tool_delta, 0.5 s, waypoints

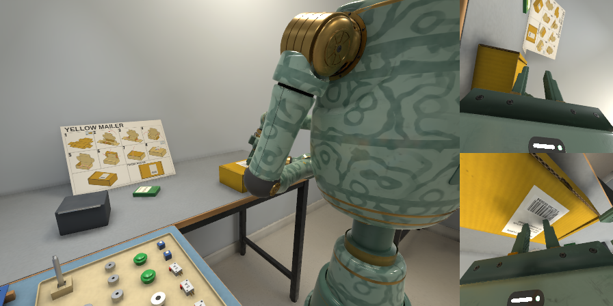R 84 280 915, -44 90 3, -6 1 -100, 26. L 82 255 799, -92 8 40, -6 -100 6, 30. Base. Camera 374, 0 25 97, 100 1 0

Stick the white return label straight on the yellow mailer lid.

R513525478500500500499 L500499501 B500500500
